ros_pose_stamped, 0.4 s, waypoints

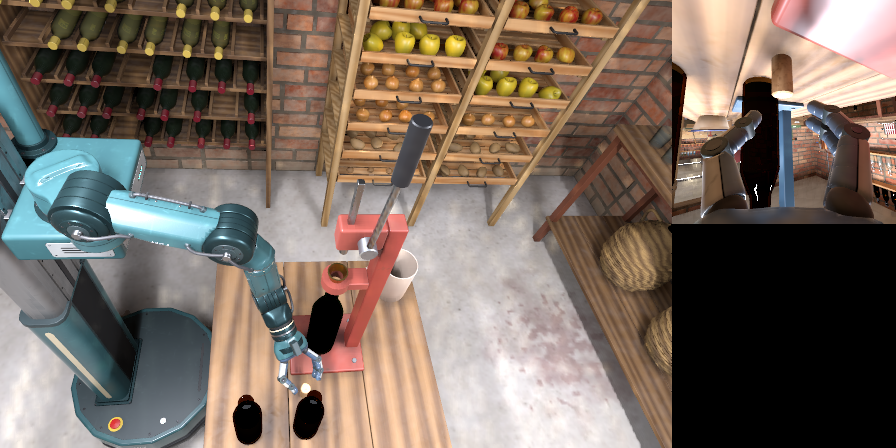R 530 -297 71, 37 -64 -67, 87 50 -1, 46, tips 0 -31 123, 10 30 123, -10 30 123. Camera 434 -616 1091, 17 60 -78, 99 -10 13
pose: {position: {x: 0.5296, y: -0.2971, z: 0.0714}, orientation: {x: 0.455, y: 0.792, z: -0.205, w: 0.351}}
gripper: {position: 0.0459}
thumb: {thumb_x: 0.0000, thumb_y: -0.0306, thumb_z: 0.1226}
index: {index_x: 0.0097, index_y: 0.0296, index_z: 0.1228}
middle: {middle_x: -0.0097, middle_y: 0.0296, middle_z: 0.1228}

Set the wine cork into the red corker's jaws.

pose: {position: {x: 0.5318, y: -0.3012, z: 0.0360}, orientation: {x: 0.455, y: 0.792, z: -0.204, w: 0.351}}
gripper: {position: 0.0464}
thumb: {thumb_x: 0.0000, thumb_y: -0.0310, thumb_z: 0.1221}
index: {index_x: 0.0097, index_y: 0.0300, index_z: 0.1229}
middle: {middle_x: -0.0097, middle_y: 0.0300, middle_z: 0.1229}
